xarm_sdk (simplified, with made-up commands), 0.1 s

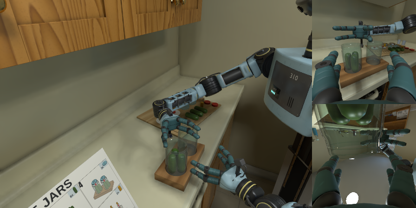R 495 65 192, -33 94 -1, -94 -33 1, 112, tips 18 -65 131, 19 65 131, -19 65 131, -19 -65 131. L 406 130 137, 53 -85 0, -85 -53 0, 112, tips 19 66 131, 19 -66 131, -19 -66 131, -19 66 131. Base. Camera 576 637 622, 1 -89 -46, -100 0 -3
right.set_servo_cartesian([494.9, 65.3, 192.5, 132.7, 89.1, -117.9])
right.set_gripper_position(850)
right.move_thumb(18.3, -64.7, 131.5)
right.move_index(18.6, 64.5, 131.4)
right.move_middle(-18.6, 64.8, 131.4)
right.move_ring(-18.6, -64.7, 131.5)
left.set_servo_cartesian([406.3, 129.5, 136.7, 116.2, -89.7, 6.1])
left.set_gripper_position(850)
left.move_thumb(18.6, 66.1, 131.1)
left.move_index(18.6, -66.1, 131.1)
left.move_middle(-18.6, -66.1, 131.0)
left.move_ring(-18.6, 66.1, 131.1)
base.move(0.0, 0.0, 0.0)

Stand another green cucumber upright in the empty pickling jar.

right.set_servo_cartesian([486.9, 44.4, 226.5, 162.1, 87.9, -87.5])
right.set_gripper_position(699)
right.move_thumb(18.3, -53.9, 131.4)
right.move_index(18.6, 53.5, 131.4)
right.move_middle(-18.6, 54.4, 131.5)
right.move_ring(-18.6, -54.3, 131.6)
left.set_servo_cartesian([406.1, 129.3, 136.8, 124.1, -89.7, -1.8])
left.move_ring(-18.6, 66.1, 131.0)
base.move(-0.1, 0.1, 0.0)
